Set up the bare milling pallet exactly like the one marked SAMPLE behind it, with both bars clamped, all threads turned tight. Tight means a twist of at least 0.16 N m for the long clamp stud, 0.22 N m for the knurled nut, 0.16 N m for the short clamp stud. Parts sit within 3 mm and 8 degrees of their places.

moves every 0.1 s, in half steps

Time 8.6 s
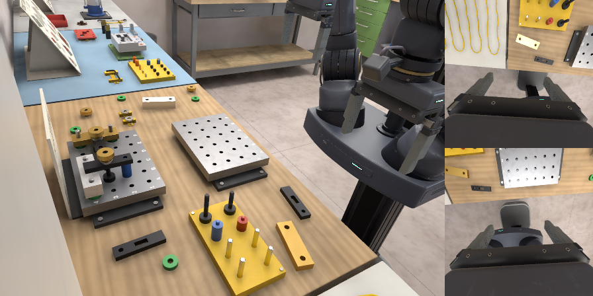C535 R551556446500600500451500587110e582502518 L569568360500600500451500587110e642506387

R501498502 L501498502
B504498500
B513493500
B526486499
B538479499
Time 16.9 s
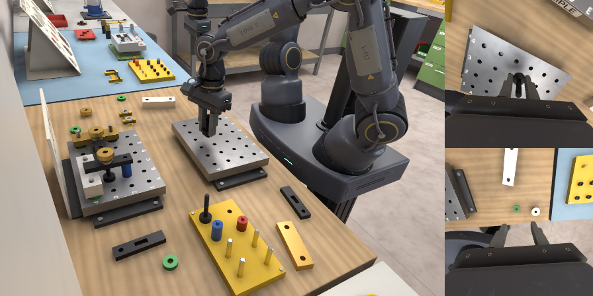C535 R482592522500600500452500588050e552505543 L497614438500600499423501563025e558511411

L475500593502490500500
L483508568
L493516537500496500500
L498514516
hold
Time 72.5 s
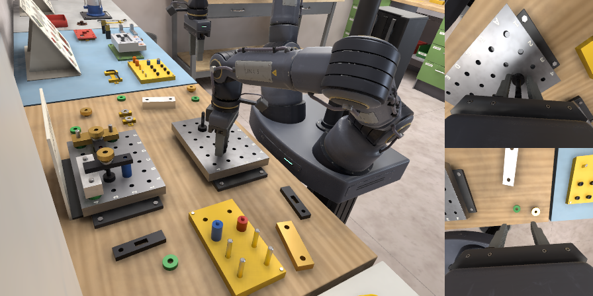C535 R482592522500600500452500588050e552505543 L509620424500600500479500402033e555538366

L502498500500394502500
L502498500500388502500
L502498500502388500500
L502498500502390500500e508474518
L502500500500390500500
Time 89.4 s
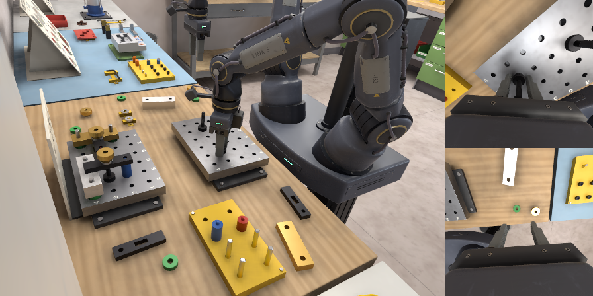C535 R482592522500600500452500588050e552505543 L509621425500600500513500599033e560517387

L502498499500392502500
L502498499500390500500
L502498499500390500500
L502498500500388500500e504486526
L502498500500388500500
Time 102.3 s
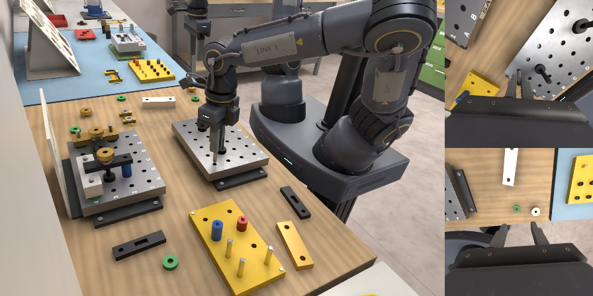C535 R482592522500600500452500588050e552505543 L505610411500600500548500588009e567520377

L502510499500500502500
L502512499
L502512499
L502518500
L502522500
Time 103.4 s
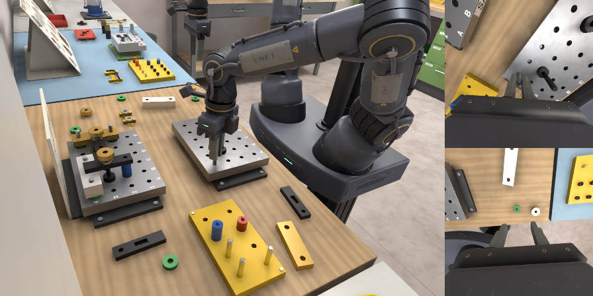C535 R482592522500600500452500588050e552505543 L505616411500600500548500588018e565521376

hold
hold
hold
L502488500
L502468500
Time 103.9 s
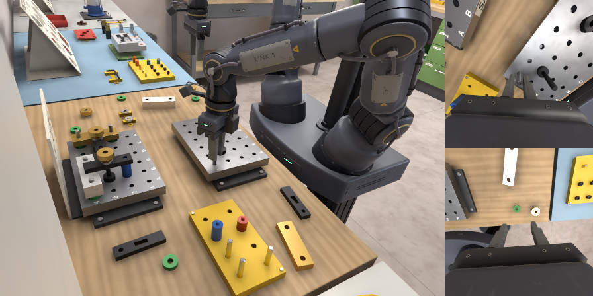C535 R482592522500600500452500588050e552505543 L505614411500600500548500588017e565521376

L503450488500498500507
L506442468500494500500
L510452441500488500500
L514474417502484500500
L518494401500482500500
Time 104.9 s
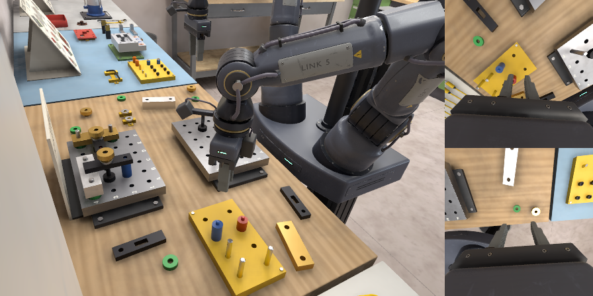C535 R482592522500600500452500588050e552505543 L510604370500600500525500597024e584518370

L517500399500480500500
L518500401500482500500
L515510413498484500500
L511530439498490500500
L507544465500494500500
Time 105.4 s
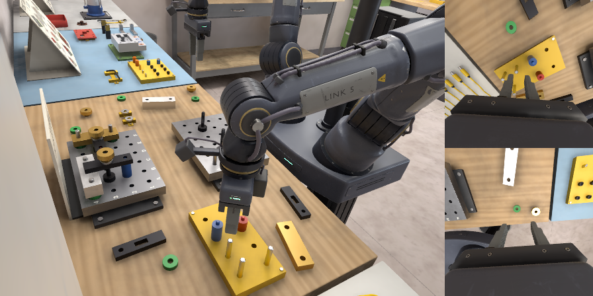C535 R482592522500600500452500588050e552505543 L514608349500600500512500599024e585522365

L503548486
L502534499
L501516502
L502504500
hold
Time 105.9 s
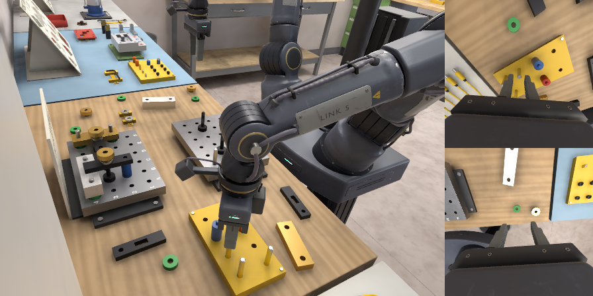C535 R482592522500600500452500588050e552505543 L514614347500600500511500599024e584524363

hold
hold
L501514502
L501528502
L501536502
L502530500
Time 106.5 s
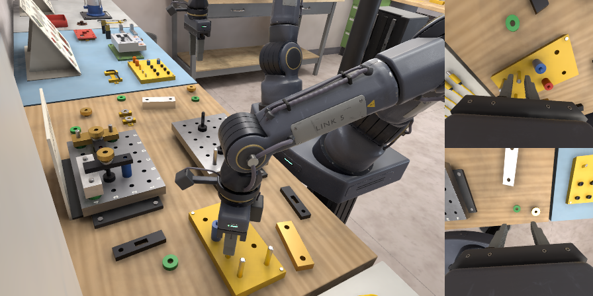C535 R482592522500600500452500588050e552505543 L514620348500600500511499599024e582526361

L502516500
hold
hold
L501498502500500500476
hold
hold
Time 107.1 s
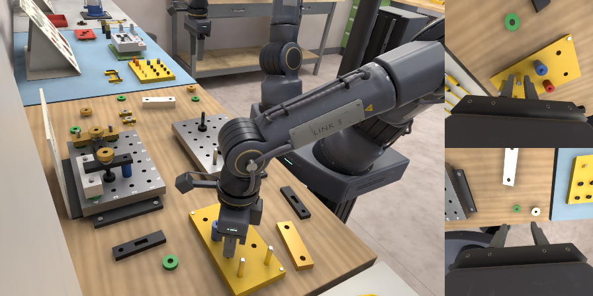C535 R482592522500600500452500588050e552505543 L514621348500600500511500599014e582527361

hold
hold
hold
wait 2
L502478500
L502454500
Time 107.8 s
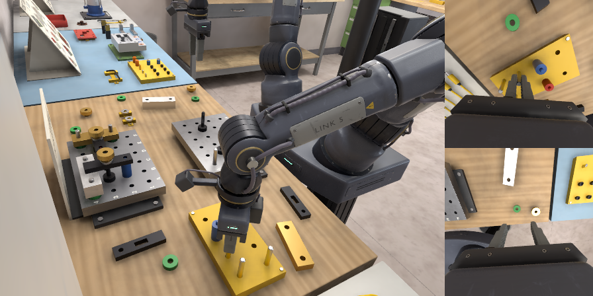C535 R482592522500600500452500588050e552505543 L514619348500600500511500599009e582526361

L502430500e519480513
L501418502e521478515
L500414510500498500500e518476521
L493420527
L488442559
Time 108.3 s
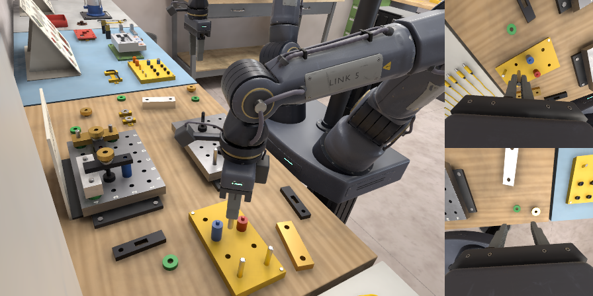C535 R483592522500600500452500588050e552505543 L513598351500600500510500599009e587520366

L481470586
L477490603
L475496609500498500500
L478498608
L478498608
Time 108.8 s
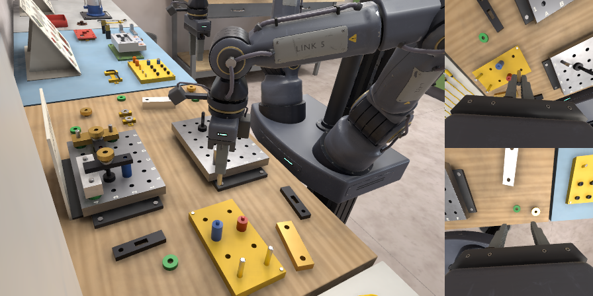C535 R482592522500600500452500588050e552505543 L507596378500600500509500600009e582516373

L478498608e465500516
L477500603e461502515
L476500605500498500500e456502520
L477498603e455502526
L479498604e452504529
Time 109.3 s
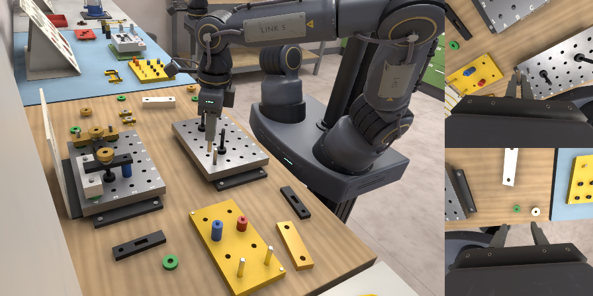C535 R482592522500600500452500588050e552505543 L500596406501600499508501600009e571516378

L479500604e449506533
L477504601e448508535
L480512592502498500500e448510535
L487530563e459514523
L495550536e466518512
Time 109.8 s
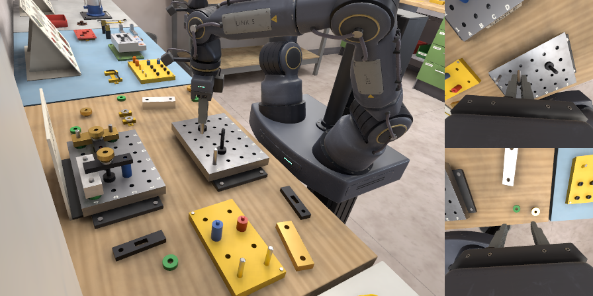C535 R482592522500600500452500588050e552505543 L495601428501600500507500600009e558519387

L501556513e477518503
L501548502e482514498
L502528499500500502500
hold
L502500499
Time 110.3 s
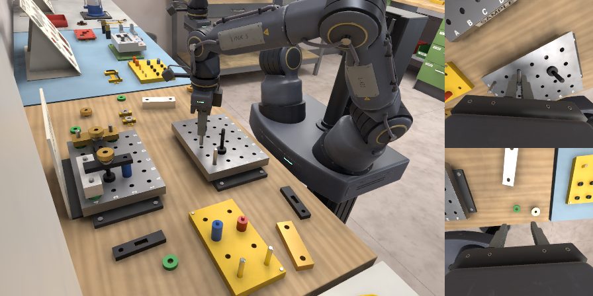C535 R482592522500600500452500588050e552505543 L495610429500600500507500600009e554521387

hold
hold
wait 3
L504504499
L506510499
L504510499
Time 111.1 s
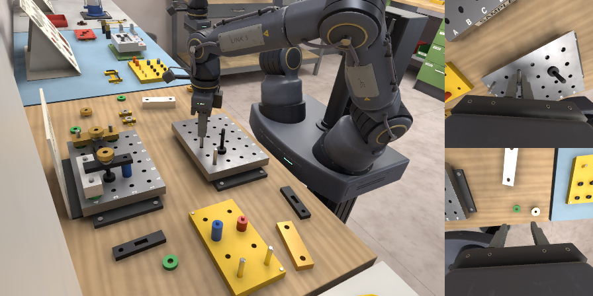C535 R482592522500600500452500588050e552505543 L495611429500600500507500600009e554522387

L504508501
L502508500
L502510499
L502514499
L504518499
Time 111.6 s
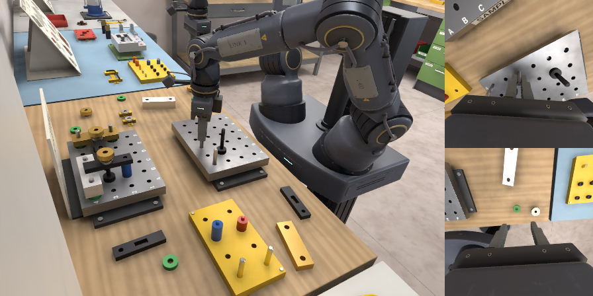C535 R482592522500600500452500588050e552505543 L495614429500600500507500600009e553522387

L502512500
hold
hold
L502502499500500502510
L502502499500500502508
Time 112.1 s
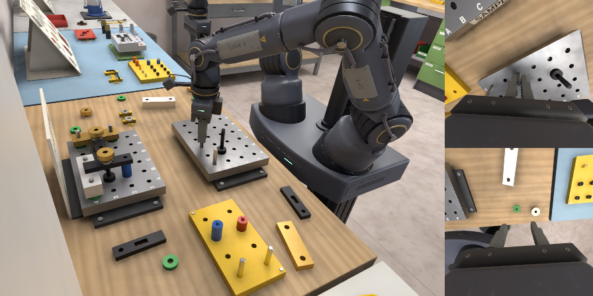C535 R482592522500600500452500588050e552505543 L495615429500600500507500600009e552523387

hold
hold
hold
hold
L504486501
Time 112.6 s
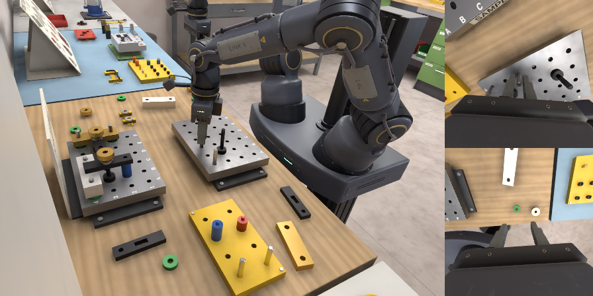C535 R482592522500600500452500588050e552505543 L495616429500600500507501600017e552523387

L504464501
L507448487500500500507
L517442465
L530454437502498500500
L541476415502496500500
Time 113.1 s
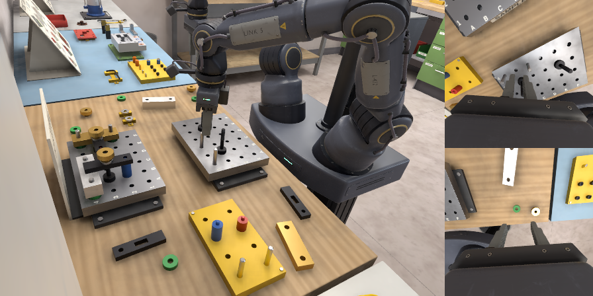C535 R482592522500600500452500588050e552505543 L499604420499600500506500600019e561518385

L547494402500496500500e566488458
L548500398
L547500400500496498500
L547498400
L547498402498496500500
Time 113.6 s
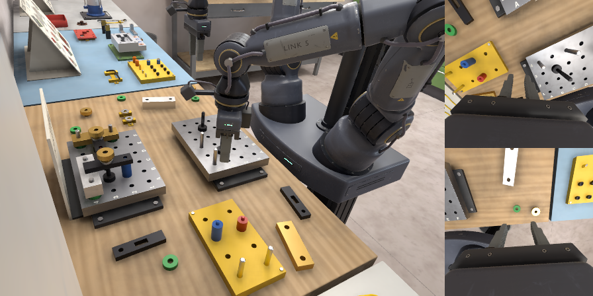C535 R482592522500600500452500588050e552505543 L511604394500600501503499600024e579515376

L546498398498496500500
L547500400
L547500400500496500500
L548498398
L545498402500496500500
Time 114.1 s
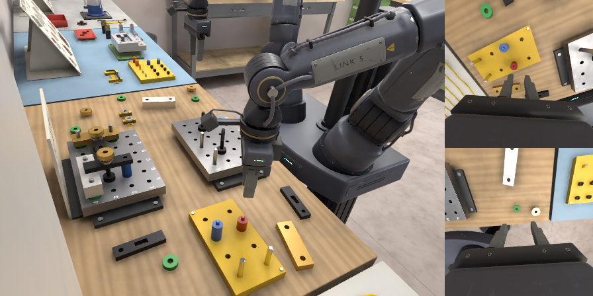C535 R482592522500600500452500588050e552505543 L522604367500600500500500600024e593513374

L544500404e531506489
L547500400498496500500e528508486
L541510415498496500500
L532528436
L520544462
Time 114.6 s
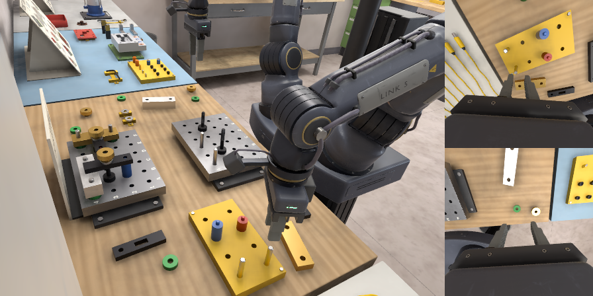C535 R482592522500600500452500588050e552505543 L532608346500600500497500600024e598515371

L508546483
L502536499
L501520502
hold
hold
hold
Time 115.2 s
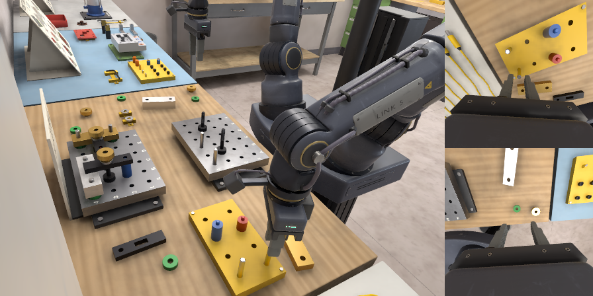C535 R482592522500600500452500588050e552505543 L532614345500600500497500600024e597517368

hold
hold
L501514502
L500528502500498500500
L500534502
L502528500
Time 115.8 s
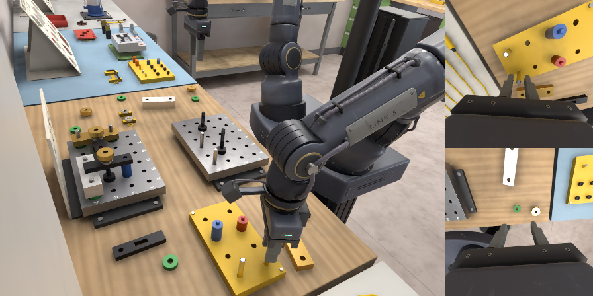C535 R482592522500600500452500588050e552505543 L532619345500600500496500600024e595519366

L504518501
hold
hold
L500498500500500500476
hold
hold
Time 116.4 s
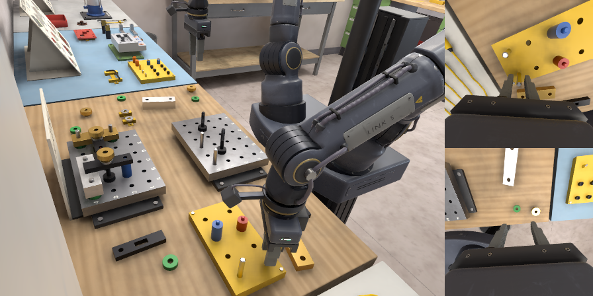C535 R483592522500600500452500588050e552505543 L532622345500600500496500600024e594520365

L501498502
hold
hold
hold
hold
L502476500
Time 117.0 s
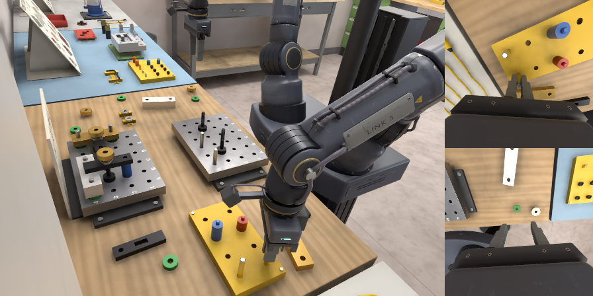C535 R482592522500600500452500588050e552505543 L532621345500600500496500600009e594520365

L502452500
L502426500
L501416502
L497412514
L488418532500502500500
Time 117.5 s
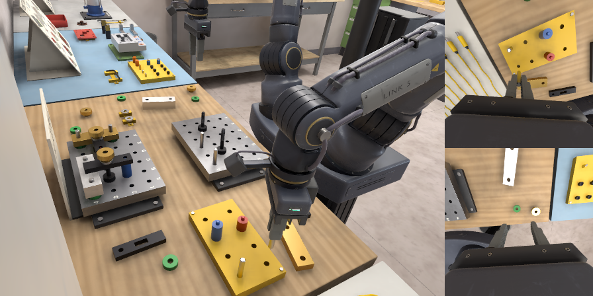C535 R483592522500600500452500588050e552505543 L532604346500600500496500600009e599514372

L473446559
L461474583500502500500
L455492598
L454498604500504500500e471502499
L454500604
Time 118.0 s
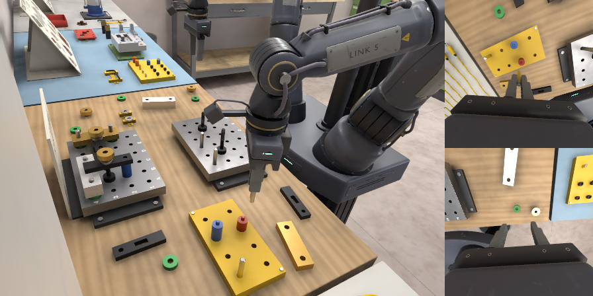C535 R482592522500600500452500588050e552505543 L522596367500600499499501600009e595512375

L454498602502504500500
L454498602
L454498602
L454498602500502500500
L454498602500504502500
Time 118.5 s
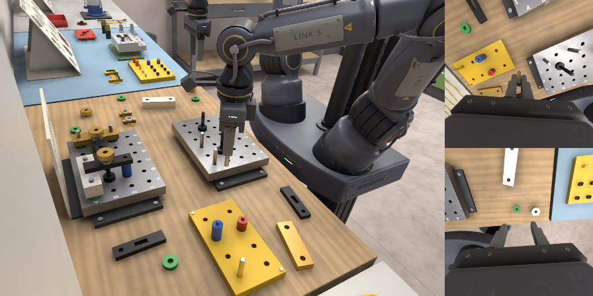C535 R482592522500600500452500588050e552505543 L509596393501600500501500600009e581513377

L455500600500504502500
L455500598e431518520
L455498600502502500500e428520526
L455498600502504500500e428518534
L454498602e425518543
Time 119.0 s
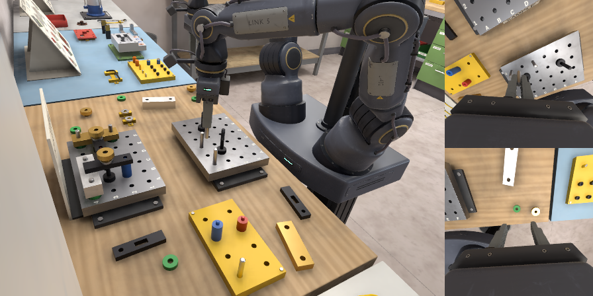C535 R482592522500600500452500588050e552505543 L497596420501600500504500600009e563517384

L455500598
L455498598500502502500
L455500600500504502500
L458502595
L460510589502504500500
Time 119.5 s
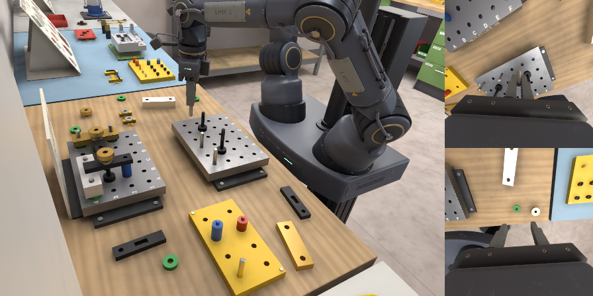C535 R482592522500600500452500588050e552505543 L485597446500600499506501600009e545523400

L473532559
L485554535e466532521
L497556512e477526503
L501548502
L502528499
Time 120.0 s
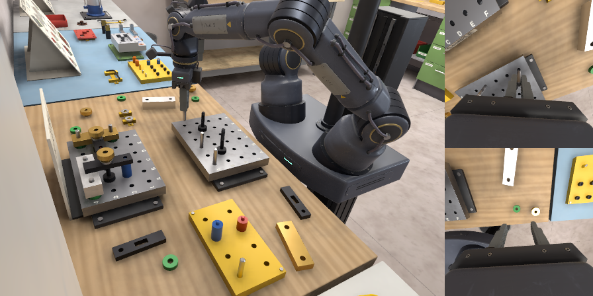C535 R482592522500600500452500588050e552505543 L480608455500600500507500600009e537530406

L502510499
hold
hold
hold
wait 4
L504506499
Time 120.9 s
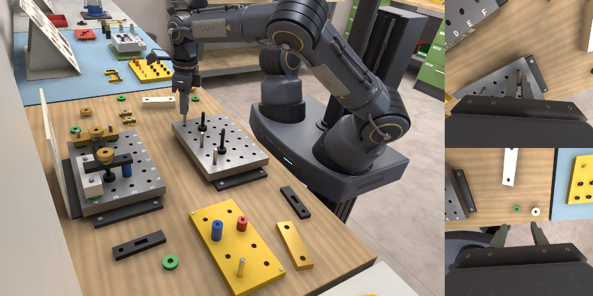C535 R482592522500600500452500588050e552505543 L480610455500600500507500600009e537530405

L506510499500500502500
L504512499
L502510499
L502518500
L504522501
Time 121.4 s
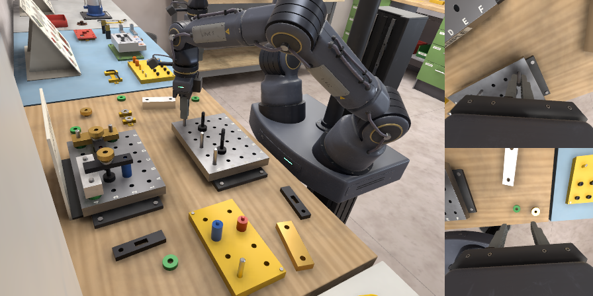C535 R482592522500600500452500588050e552505543 L480614455500600500507500600009e537531405

L504516499
hold
hold
L502502499500500500510
L502502500500500498509
hold
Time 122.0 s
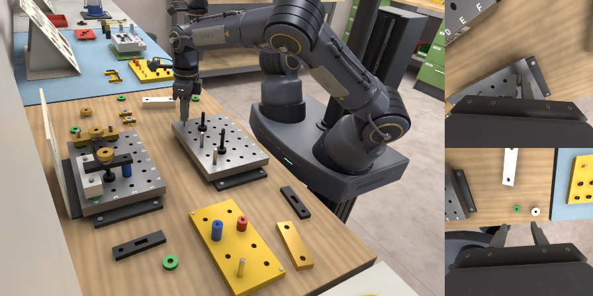C535 R482592522500600500452500588050e552505543 L480616455500600500507500600017e536532406

L504500499500500500500
L504498499
hold
L502488500
L502466499
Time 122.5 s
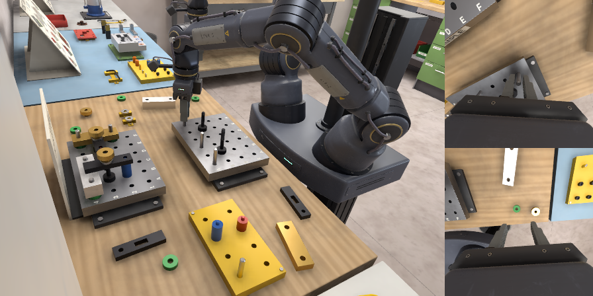C535 R482592522500600500452500588050e552505543 L481614455500600500507500600018e536532406

L505448487500500500507
L512440466
L522450437
L532474413500498500500e546476437
L537494400
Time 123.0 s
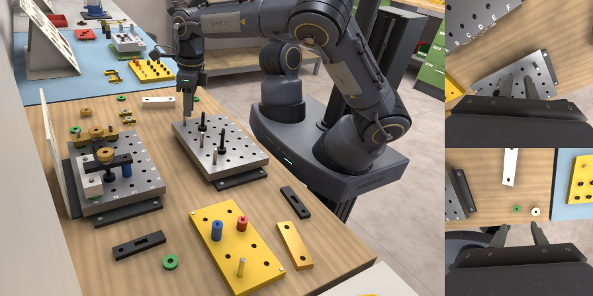C535 R482592522500600500452500588050e552505543 L485604441500600500507500600025e545525397

L535500397500498500500
L535498397
L537498398
L538498396500498500500
L537500398e555492452
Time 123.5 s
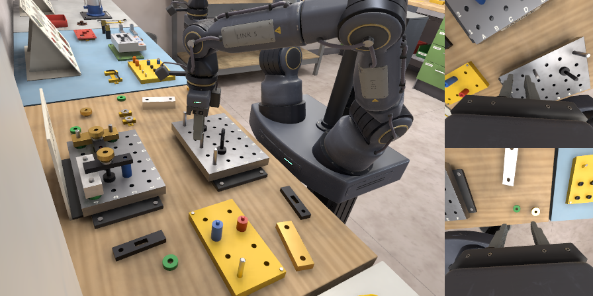C535 R482592522500600500452500588050e552505543 L494604414499600500505500600025e560520383

L535500399
L536500396500498498500
L535498399
L537498398498498500500
L537498398498498500500
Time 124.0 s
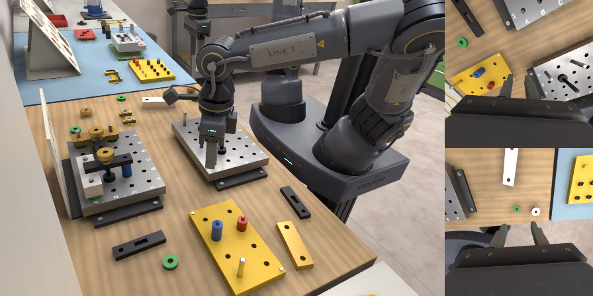C535 R482592522500600500452500588050e552505543 L503604387500600500504500600025e574518373

L537498400
L536500396500498500500
L535500397e539506477
L535498399500498500500e532510477
L535498399e530510480
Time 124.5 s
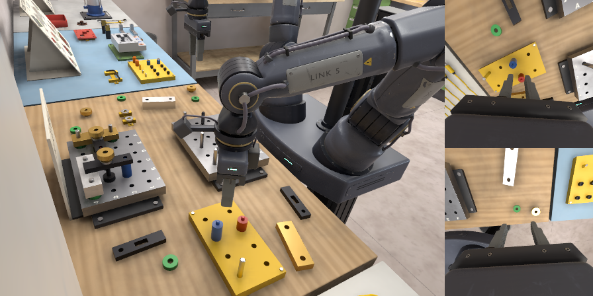C535 R482592522500600500452500588050e552505543 L512604360500600501502499600025e585519368

L534498401498498500500
L535500399
L531510415500498500500
L526530434
L515544463
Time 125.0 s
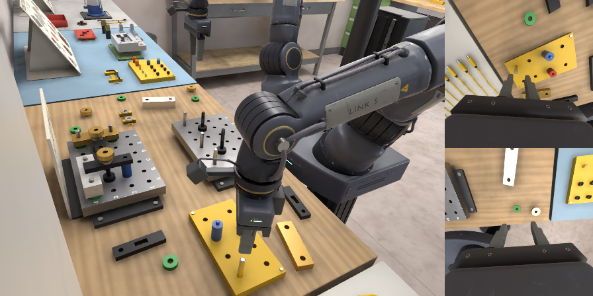C535 R483592522500600500452500588050e552505543 L519607340500600501501499600025e589522363

L506546485
L502536499
L501518502
L502504500
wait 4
L501500502
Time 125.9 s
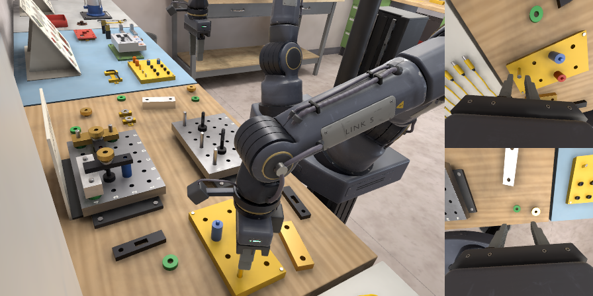C535 R482592522500600500452500588050e552505543 L519614338500600500501500600025e588525361

L499498504
hold
hold
hold
L500514502
L500530502
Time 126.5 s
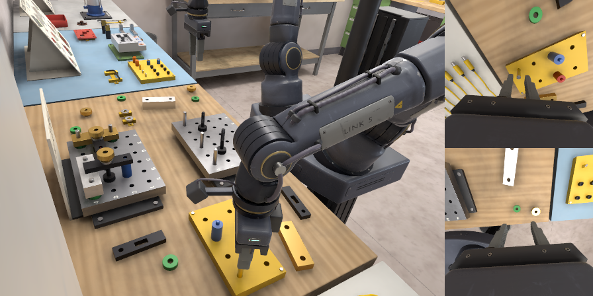C535 R483592522500600500452500588050e552505543 L519615338500600500501500600025e587525361

L500534502
L500528500
L502516500
hold
hold
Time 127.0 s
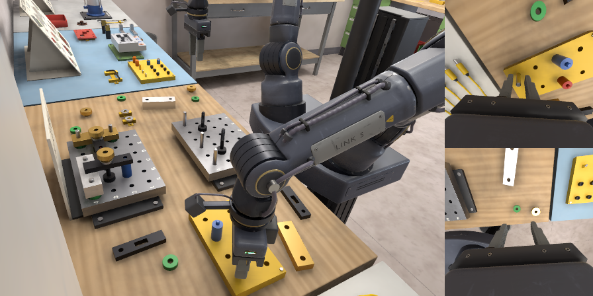C535 R482592522500600500452500588050e552505543 L519622338500600500501500600025e585528359

L502498500500500500476
hold
hold
hold
hold
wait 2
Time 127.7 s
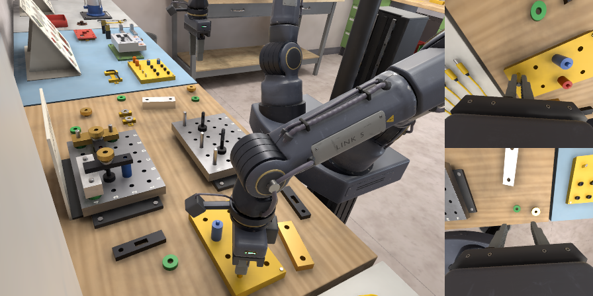C535 R482592522500600500452500588050e552505543 L519621338500600500501500600009e585528359

hold
L501476502
L501452502
L501426502e517480514
L502414500e519478517
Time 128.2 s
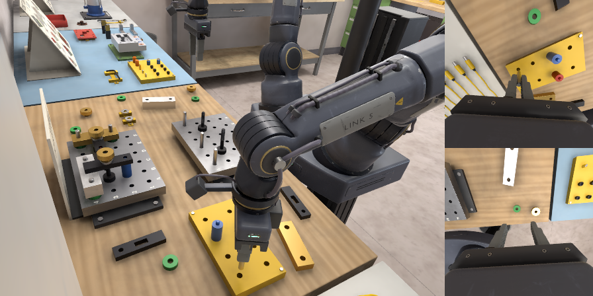C535 R482592522500600500452500588050e552505543 L519611338500600500501500600009e588525361

L502406500e516476520
L501404506
L497418528
L493434552
L488460582
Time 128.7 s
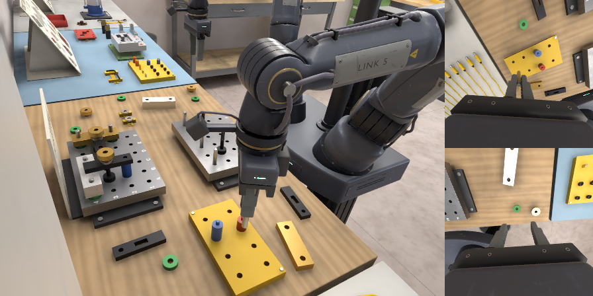C535 R483592522500600500452500588050e552505543 L518590345500600500501500600009e591518368

L485484601
L483496613500498500500
L483498611
L482498615
L483500613
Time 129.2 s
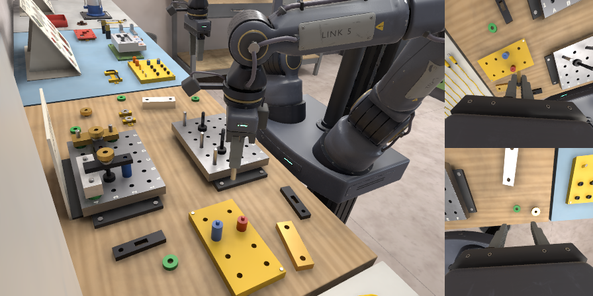C535 R482592522500600500452500588050e552505543 L513589374500600500500500600009e589513375

L485498612e479496511
L485498610e473500510
L483500609
L483500613
L485498612
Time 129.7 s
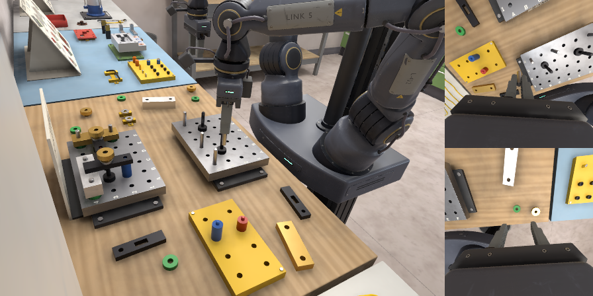C535 R482592522500600500452500588050e552505543 L508589404500600500500500600009e581512379

L485498610
L483498611
L483498611
L485500610e440510535
L485498612e439512541
